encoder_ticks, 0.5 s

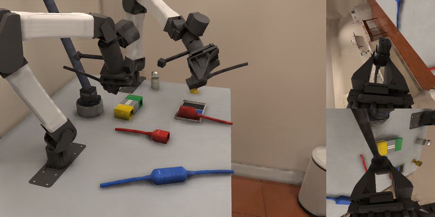R joints 58 -22 120 60 78 58, 124 -59 954, 2 43 -90, -6 90 43, 38. L joints 32 4 113 -4 71 60, 416 -32 1005, 56 -74 -37, 9 50 -86, 29. Camera 523 -865 1358, -23 85 -48, 96 27 2
2712,1793,3409,2729,2935,2705,38,2412,2089,3336,2004,2850,2731,29

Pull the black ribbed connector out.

2660,1790,3428,2727,2979,2704,27,2388,2089,3283,2127,2843,2683,19
